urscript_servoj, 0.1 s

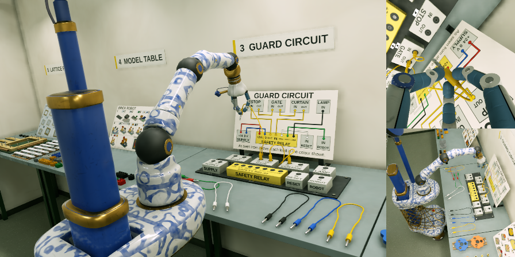R joints -13 49 -10 47 9 66 -4, 733 106 1021, 31 5 -95, 94 15 31, 14, tips 0 -19 146, 13 4 145, -13 3 145. Torso joints 499. Base. Camera -553 -697 1322, 73 64 -24, 63 -77 -12
servoj([-0.2308, 0.8539, -0.1800, 0.8174, 0.1536, 1.1601, -0.0662])
rq_move(230)
set_thumb([0.000, -0.019, 0.146])
set_index([0.013, 0.004, 0.145])
set_middle([-0.013, 0.003, 0.145])
set_torso([0.499])
set_base([0.000, 0.000, 0.0000])

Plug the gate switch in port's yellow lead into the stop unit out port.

servoj([-0.2263, 0.9262, -0.1716, 0.8278, 0.1543, 1.1165, -0.0676])
rq_move(255)
set_index([0.006, 0.003, 0.143])
set_middle([-0.006, 0.003, 0.143])
set_base([0.000, 0.000, -0.0001])
